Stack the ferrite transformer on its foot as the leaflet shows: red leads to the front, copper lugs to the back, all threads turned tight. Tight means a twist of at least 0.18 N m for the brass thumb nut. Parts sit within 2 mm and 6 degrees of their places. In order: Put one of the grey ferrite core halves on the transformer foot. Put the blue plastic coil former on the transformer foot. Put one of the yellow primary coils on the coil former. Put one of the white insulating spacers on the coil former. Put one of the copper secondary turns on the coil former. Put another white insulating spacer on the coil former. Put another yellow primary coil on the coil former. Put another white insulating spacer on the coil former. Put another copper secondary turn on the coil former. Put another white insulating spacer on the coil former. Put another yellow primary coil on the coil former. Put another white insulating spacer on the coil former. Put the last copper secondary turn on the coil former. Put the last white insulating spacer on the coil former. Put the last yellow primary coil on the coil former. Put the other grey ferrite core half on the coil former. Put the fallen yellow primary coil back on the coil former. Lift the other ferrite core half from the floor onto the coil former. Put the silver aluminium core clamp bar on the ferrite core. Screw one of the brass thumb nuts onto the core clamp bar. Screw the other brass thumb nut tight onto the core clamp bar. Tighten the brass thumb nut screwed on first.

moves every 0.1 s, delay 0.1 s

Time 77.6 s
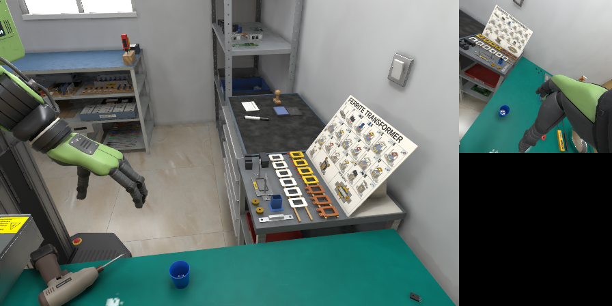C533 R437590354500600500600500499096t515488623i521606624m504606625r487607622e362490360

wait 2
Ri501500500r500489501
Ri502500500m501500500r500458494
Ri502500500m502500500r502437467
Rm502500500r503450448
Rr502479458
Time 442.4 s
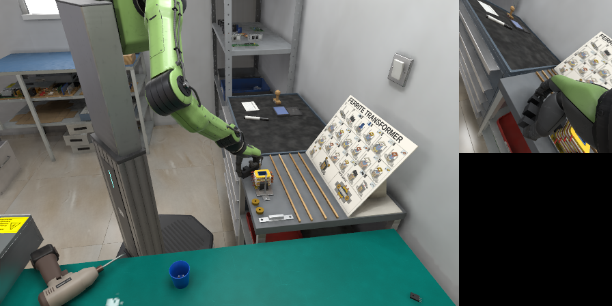C533 R511661470502600501579498561062t515508624i524585625m507585625r490540566e457562414

Rt501521498i499491499m499491498r500500497
Rt502528496i499487499m499488497
R500500500r500500497
Rt501527496i499485499m500486498r500500497
hold
Rr500500497
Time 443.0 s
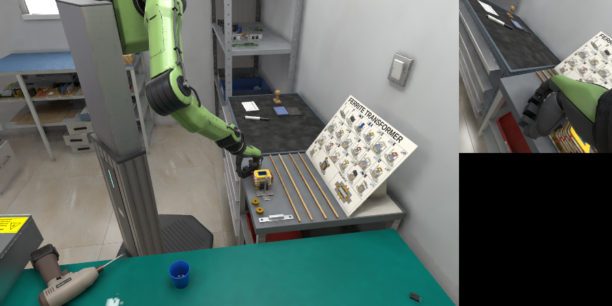C533 R511661470502600501579498561059t515510624i524584625m506584625r490540561e457562414

Rr500497501
hold
hold
Rr500498502
Rr500498502
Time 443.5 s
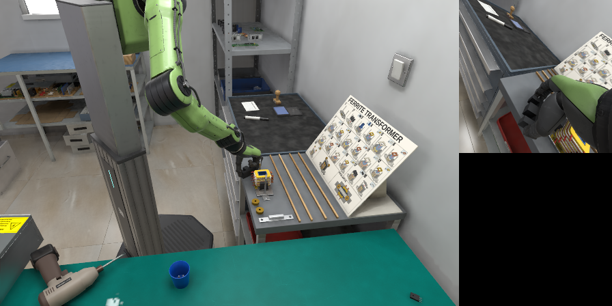C533 R511661470502600501579498561059t515509624i524584625m506584625r490535564e457562414

Rr500498502
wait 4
R501489500500499501500
R501480501499498503500
R500482503498493501500
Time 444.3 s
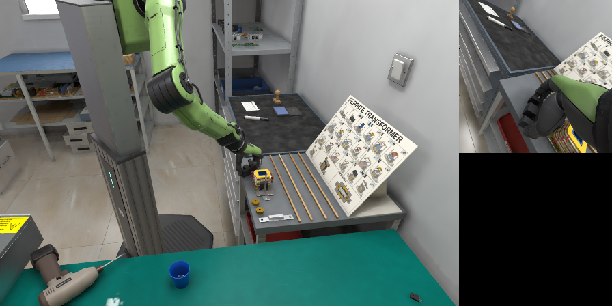C533 R511656470500600500578500562059t515509624i524584625m506584625r491535564e462557412

R499489504498488497500
R499494505499486495500
R499495505499487494500
R499497504499487494500
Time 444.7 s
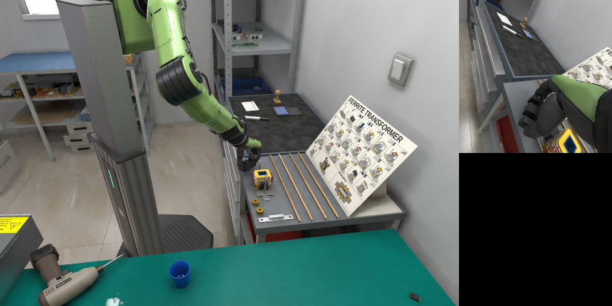C533 R511653472506600498565498576059t515509624i524584625m506584625r490535564e465553411

R499498505500487493500
R500500505500487493500
R500499504500487493500
R499499504500487493500
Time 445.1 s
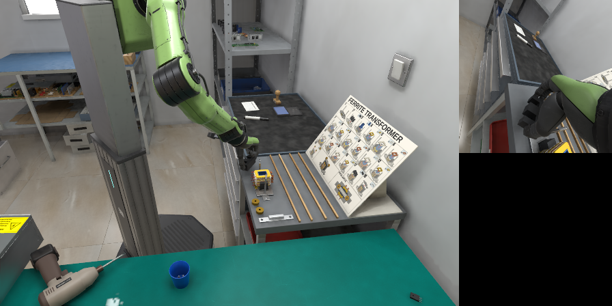C533 R511653473516599500551492586059t515509624i524584625m506584625r490535564e464554411

R499500504500488492500
R499500503500488492500
R498499503501488492500
R498500503501488492500
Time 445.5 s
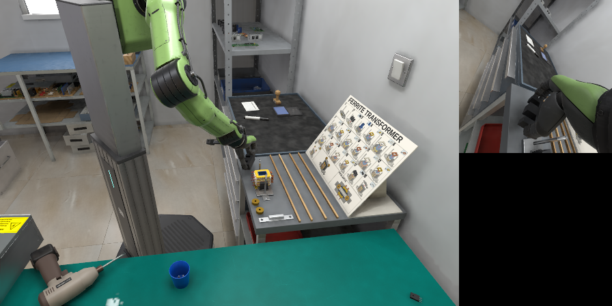C533 R511652475528596505530486594059t515509624i524584625m506584625r490535564e462555411

R499501502501489491500
R499500502502489490500
R498499502503490489500
R498500502503491489500
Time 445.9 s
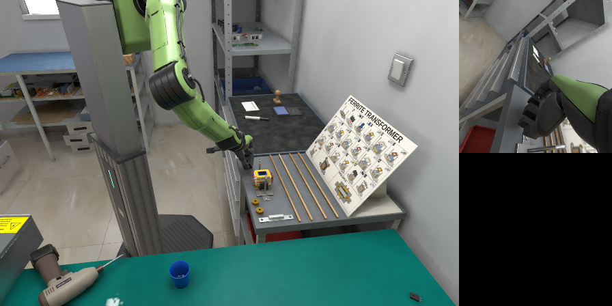C533 R512653476541590513512480597059t515509624i524584625m506584625r490535564e459557412

R498501502502492489500
R498501502502492488500
R499501502503492488500
R499501502502493488500
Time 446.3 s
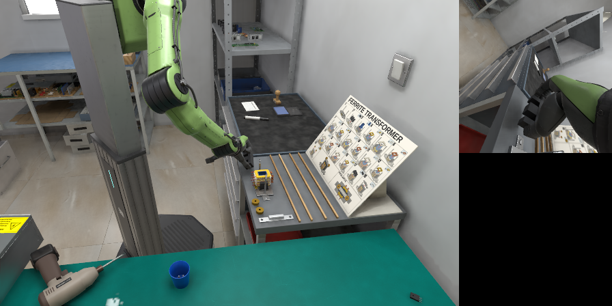C533 R511653477554581522496476597059t515509624i524584625m506584625r490535564e455561414

R499501503502494487500
R498502503501494486500
R498502503501495486500
R498502503501496486500
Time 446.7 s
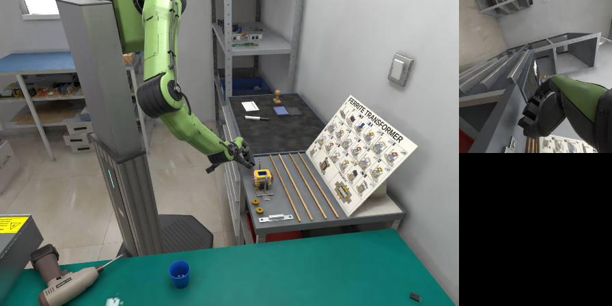C533 R511653478568568529483476596059t515509624i524584625m506584625r490535564e450566416

R499502503500496486500
R499503503500497486500
R498504503500498486500
R498504504499498486500
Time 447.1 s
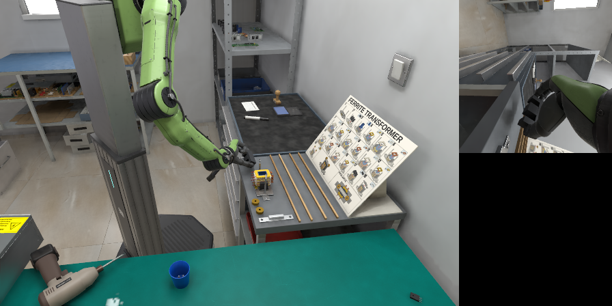C533 R511653480579552532475480595059t515509624i524584625m506584625r490535564e446571421

R498504505499499485500
R498505504499499485500
R498505504498500486500
R497506504498500486500
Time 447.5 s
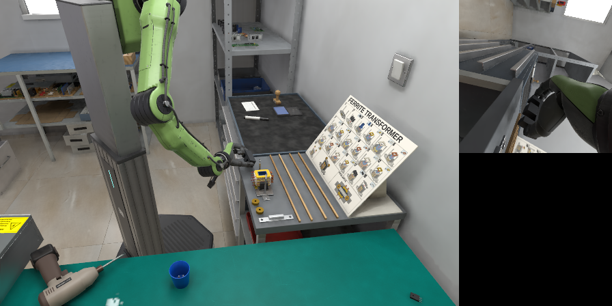C533 R511655481589534532471489595059t515509624i524584625m506584625r490535564e442577426

R497507503498501486500
R497507503498501486500
R497508503498502486500
R497508502498502490500
